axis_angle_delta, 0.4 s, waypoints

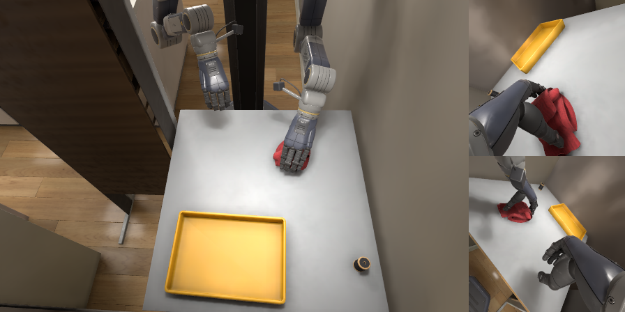R 338 -76 116, 0 0 -100, 95 30 0, 24, tips 15 27 124, 21 66 125, 4 66 126, -13 67 121, -28 68 109. L 478 133 27, 0 0 -100, -91 42 0, 96, tips 15 13 123, 21 -105 124, 4 -106 126, -13 -107 122, -28 -104 102. Base. Camera 935 10 794, -50 -6 -86, -1 100 -6

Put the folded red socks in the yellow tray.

right position: 0.0 0.0 0.0; gripper: 2.4; thumb: 0.0 0.0 0.0; index: 0.0 0.0 0.0; middle: 0.0 0.0 0.0; ring: 0.0 0.1 0.0; little: 0.0 0.0 0.0
left position: 0.1 0.0 -1.0; rotation: 0.12 -0.74 0.66 0.1; thumb: 0.0 0.0 0.0; index: 0.0 0.0 0.0; middle: 0.0 0.0 0.0; ring: 0.0 0.0 0.0; little: 0.0 -0.1 0.0
base: 0.0 0.0 0.0
